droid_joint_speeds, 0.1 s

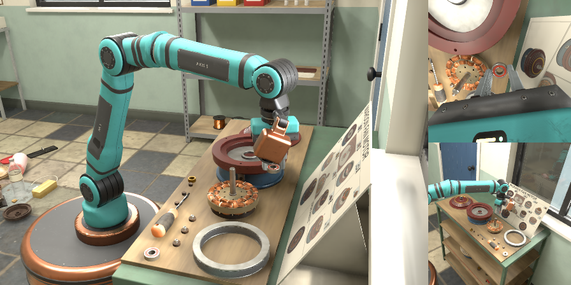R joints 27 18 75 0 86 48, 760 -358 118, 0 0 -100, 97 26 0, 34. Base. Camera 832 -1323 620, -21 89 -41, 98 21 -4

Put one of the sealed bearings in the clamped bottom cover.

[-0.15, -0.30, 0.28, 0.00, 0.03, 0.15, 1.00, 0.000, 0.000, 0.00]
